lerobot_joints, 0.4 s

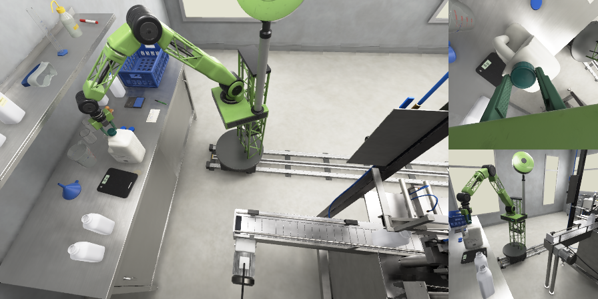R joints -13 34 94 0 52 72, 857 179 1180, 1 1 -100, -86 -51 -1, 46. Torso joints 739. Camera 407 1116 2177, -11 -51 -85, -95 31 -6
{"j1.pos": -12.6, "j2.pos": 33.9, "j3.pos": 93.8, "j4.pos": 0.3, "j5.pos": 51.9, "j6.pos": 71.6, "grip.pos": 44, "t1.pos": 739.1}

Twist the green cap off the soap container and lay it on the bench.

{"j1.pos": -12.7, "j2.pos": 34.6, "j3.pos": 94.2, "j4.pos": 0.1, "j5.pos": 51.4, "j6.pos": 33.2, "grip.pos": 35, "t1.pos": 738.2}
